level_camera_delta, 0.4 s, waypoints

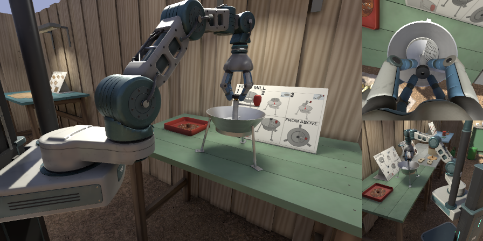R 221 120 740, 0 100 -1, 36 -1 -93, 41, tips 0 -30 157, 30 0 157, 0 30 158, -30 0 158. Base. Camera 373, 0 29 96, 100 1 0

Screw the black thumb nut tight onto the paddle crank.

R501499501500401500501t500499500i500500500m500500500r499500500 B500500500
